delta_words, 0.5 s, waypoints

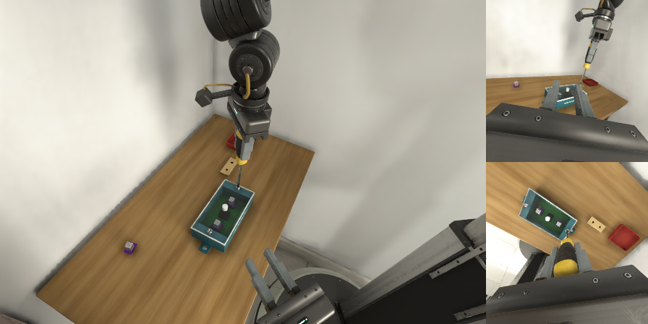R 36 394 404, -1 100 0, -34 0 94, 29. L 72 432 169, -49 0 87, 87 0 49, 28. Camera 1326, 7 73 68, 100 -10 0

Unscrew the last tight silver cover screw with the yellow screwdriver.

R right 3 down 1 near 2 ccw 68 tipright 1 close 29 L right 0
